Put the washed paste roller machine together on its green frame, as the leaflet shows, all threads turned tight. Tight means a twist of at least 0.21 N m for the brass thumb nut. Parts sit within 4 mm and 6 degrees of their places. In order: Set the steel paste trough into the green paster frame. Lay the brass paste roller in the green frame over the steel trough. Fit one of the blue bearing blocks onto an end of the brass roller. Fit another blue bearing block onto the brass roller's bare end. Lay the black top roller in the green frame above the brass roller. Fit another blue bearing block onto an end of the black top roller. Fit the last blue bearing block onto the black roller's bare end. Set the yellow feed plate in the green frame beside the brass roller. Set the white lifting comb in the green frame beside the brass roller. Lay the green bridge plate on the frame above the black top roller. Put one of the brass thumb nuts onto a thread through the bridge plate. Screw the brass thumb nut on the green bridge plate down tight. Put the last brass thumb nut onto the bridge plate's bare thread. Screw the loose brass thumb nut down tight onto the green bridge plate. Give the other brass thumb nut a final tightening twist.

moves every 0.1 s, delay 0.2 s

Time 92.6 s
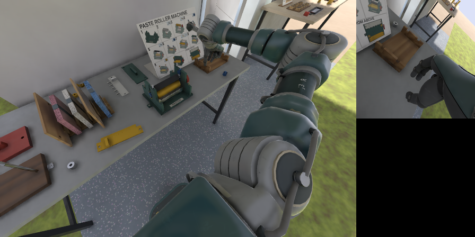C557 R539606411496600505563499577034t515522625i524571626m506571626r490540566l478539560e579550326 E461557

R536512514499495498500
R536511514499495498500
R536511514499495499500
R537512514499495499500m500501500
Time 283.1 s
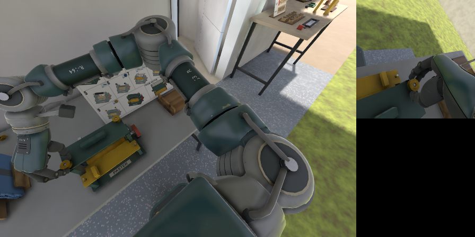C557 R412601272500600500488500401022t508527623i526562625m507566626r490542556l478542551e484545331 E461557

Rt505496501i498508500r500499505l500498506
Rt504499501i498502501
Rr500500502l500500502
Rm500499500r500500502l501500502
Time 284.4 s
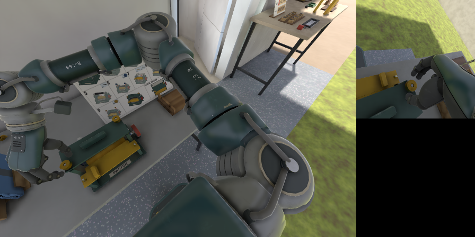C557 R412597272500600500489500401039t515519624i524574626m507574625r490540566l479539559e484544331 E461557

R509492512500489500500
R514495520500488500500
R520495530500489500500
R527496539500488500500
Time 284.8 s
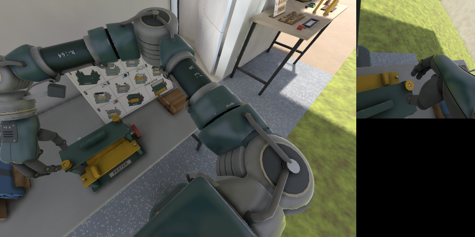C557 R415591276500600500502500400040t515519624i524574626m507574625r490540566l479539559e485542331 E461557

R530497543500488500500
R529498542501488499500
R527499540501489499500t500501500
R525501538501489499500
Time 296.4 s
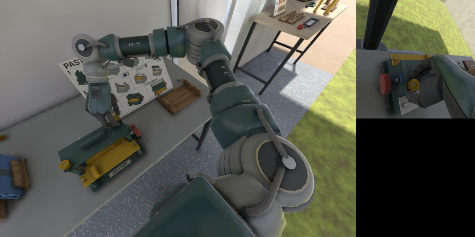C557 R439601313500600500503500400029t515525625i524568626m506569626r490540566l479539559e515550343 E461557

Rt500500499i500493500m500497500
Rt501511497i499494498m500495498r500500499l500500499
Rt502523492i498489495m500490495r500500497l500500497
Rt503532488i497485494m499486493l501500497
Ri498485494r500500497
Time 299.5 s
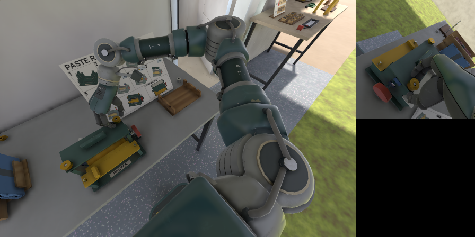C557 R439602313500600500451500413034t514522624i524572625m507571625r490540563l478540556e529549344 E461557

R499500499500485500500r500500501
R499501499501477500500l501500502
R500501499501472499500
R500501499500474499500
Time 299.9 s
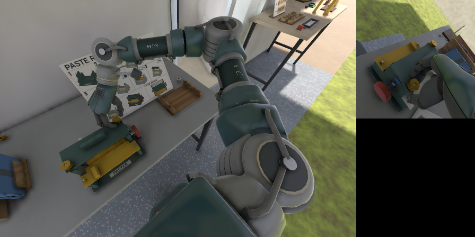C557 R439602313499600500460500408034t515522624i524571625m506571625r490540566l478540558e526550344 E461557

R500501498500480500500
R500501498500489500500
R500500499
hold
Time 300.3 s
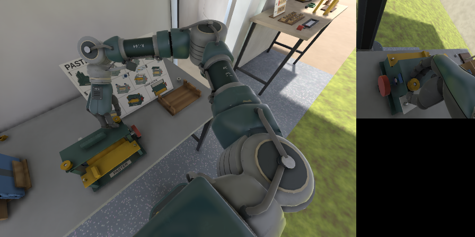C557 R439602313500600500495500400034t515522624i524571625m506571625r490540566l479540559e517551343 E461557

Rt500502501i500497500m500497500
Rt500504501i500495500m500495500
Rt500504500i500495500m500495500
Rt500506500i500495500m500495500
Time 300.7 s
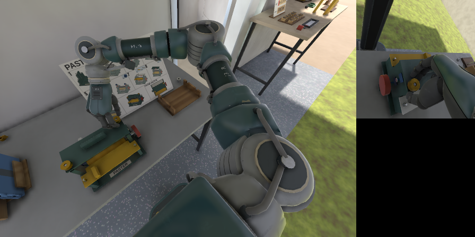C557 R439602313500600500498500400033t515523624i524570625m506570625r490540566l479540559e516551343 E461557

Rt500505500i500495500m500495500
Rt501500500i500495500m500499500
Rt501506498i499497499m500496498
Rt502518494i498493497m500491496r500501498l500500498
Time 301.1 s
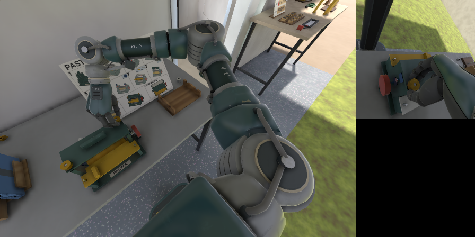C557 R439602313500600500498500400022t515527625i524564626m506565626r490540566l479540559e516551343 E461557

Rt503528490i498488495m500486494r500500497
Rt502522493i499490497m500489496l501500497
Rt501521493m499489495r500500497
Rt501524492i498488497m499487495r500500497l501501498
R500500498500501500500t501527490i498487496m499486494r500500497l500500498
R500500498500507500500t500521493i498490496m500489495r500500497l500500498
R500500499501516500500t501524492i498489496m499488495l500500498
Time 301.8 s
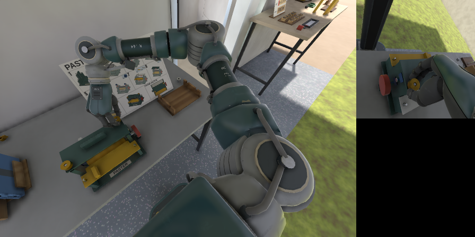C557 R439602313500600500498500400019t516529624i524563625m506564625r490540562l479540556e516551343 E461557

R499500499501525500500t501523492i498490496m499489495r500501497l500501498e521492501
R499500499500530500500t502521493i498491497l500501498
R499500499500528501500t505524492i498490497m500486494
R498500499500522501500t507526490i498490496m500484493r500501499l500501499
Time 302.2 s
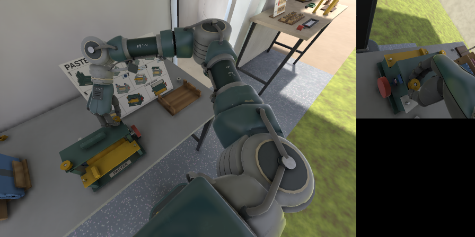C557 R439602313500600501477501403018t513530624i524562625m506564625r490540559l479540553e521549343 E461557

R498500500500513501500t509529489i498489496m499482492
Rt510529489r500501499
Rt511529489i498491497m498481492r500501499
Rr500501499
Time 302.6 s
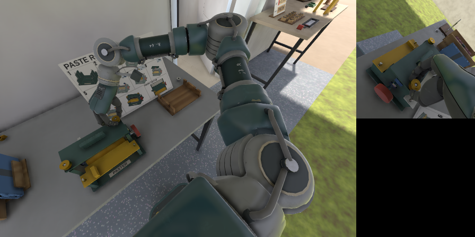C557 R439602313500600500449500414017t509530623i524559624m508566626r490541557l478542551e529547344 E461557

Rt509523492i498493497m498486494
Rt503508498i499498499m499495498
Rt500499500i500501500m499500500r500499500
R497500500t500499500i500501500m500501500
R498500500501501500500t500498500i500501500m500501500
Rt500498500i500501500m500502500
Rt501495500i499505500m500505500r500500502l500499501
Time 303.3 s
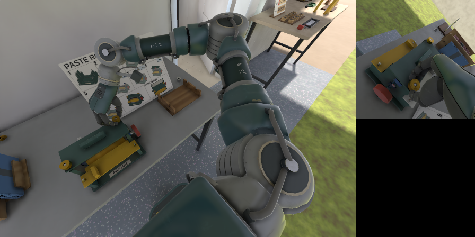C557 R439601313500600500448500415021t510528624i525562625m507567626r490542556l478542551e529547343 E461557

Rt503494500i500509500m499505499r500499504l500500503
Rt504495500i499510500r499501505l501498505
Ri499506500r500499505l500499503
Rt502499500i499501500r500499504l501498503
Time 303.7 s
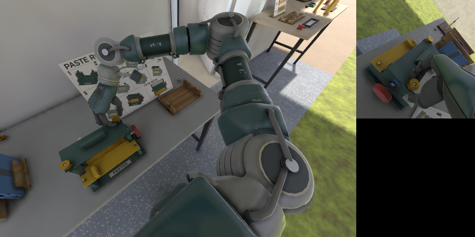C557 R439601313500600500447500415031t511523624i525568625m507571626r490541558l478541552e529547343 E461557

Rr500499503l501499503
Rr500500502
Rr500500502l500500502
hold
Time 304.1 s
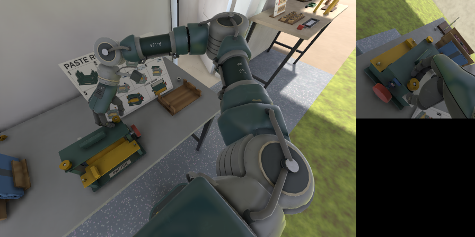C557 R439601313500600500447500415037t514521624i524573625m507573625r490540564l479539557e529547343 E461557

Rl500500501
hold
hold
R499501498
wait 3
R500494499t501499500i500502500m500501500
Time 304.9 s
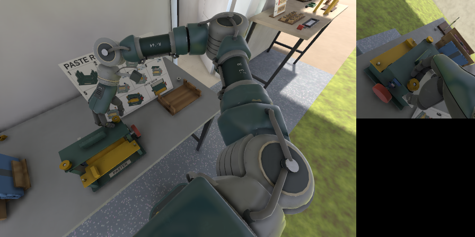C557 R438601313500600500447500415037t514521624i524572625m507573625r490540566l479539559e529547343 E461557

R500485499
R500470499
R500459498
R500452498
R500455498
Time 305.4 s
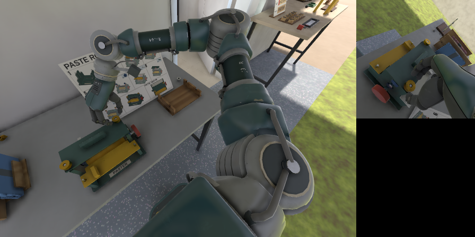C557 R439595313500600500447500415039t515520624i524574625m507574625r490540566l479539559e529545343 E461557

R499471499
hold
R500500499
hold
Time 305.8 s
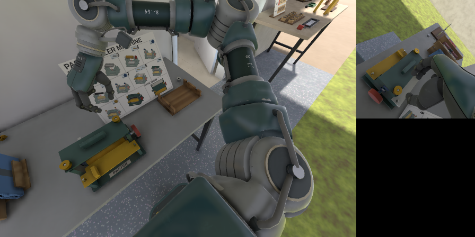C557 R439577313499600501447500415039t515520624i524574625m507574625r490540566l479539559e529538342 E461557

hold
hold
hold
hold
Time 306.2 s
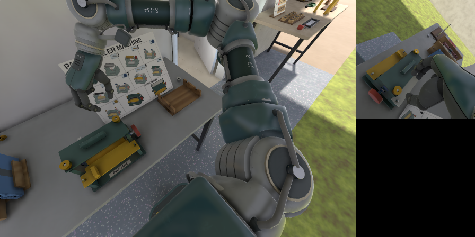C557 R439577313500600500447500415039t515520624i524574625m507574625r490540566l479539559e529537342 E461557

hold
hold
hold
hold
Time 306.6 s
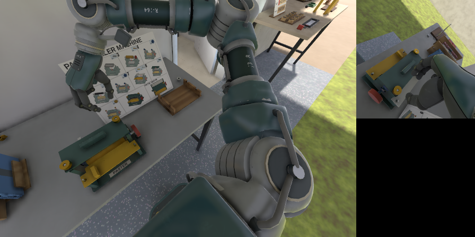C557 R439577313500600500447500415039t515520624i524574625m507574625r490540566l479539559e529537342 E461557

done
